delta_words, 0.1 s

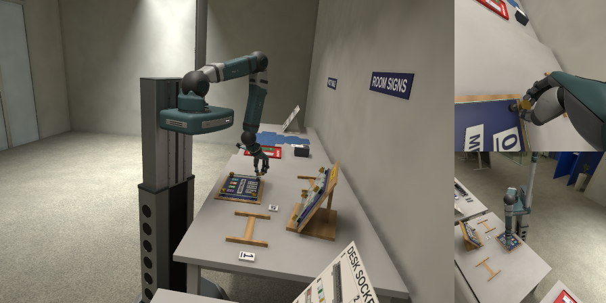R 205 545 1499, 0 100 0, 81 0 59, 17, tips 15 29 124, 24 63 125, 7 61 125. Base. Camera 606, 1 28 96, 100 -5 0

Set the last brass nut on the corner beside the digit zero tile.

R left 2 down 2 away 3 tipaway 0 close 15t501511497i499495499m500494498 B500500500
